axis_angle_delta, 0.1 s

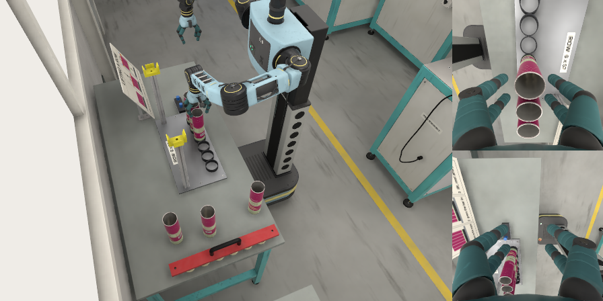R 314 -418 1071, 0 0 -100, -100 0 0, 59, tips 19 -38 131, 19 38 131, -19 38 131, -19 -38 131. L 411 4 972, 1 -1 -100, 100 1 1, 60, tips 19 39 130, 19 -38 131, -19 -37 131, -19 37 131. Base. Camera 653 1019 2079, -21 -55 -81, -94 35 0

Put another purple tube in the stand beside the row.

right position: 0.0 0.0 0.0; rotation: -0.99 0.12 0.02 0.1; gripper: 6.0; thumb: 0.0 0.0 0.0; ring: 0.0 0.0 0.0
left position: -1.0 4.1 1.9; rotation: 0.34 0.93 -0.14 0.3; gripper: 6.1; thumb: 0.0 0.0 0.0; index: 0.0 -0.2 0.0; middle: 0.0 -0.1 0.0; ring: 0.0 0.1 0.0
base: 0.0 0.0 0.0
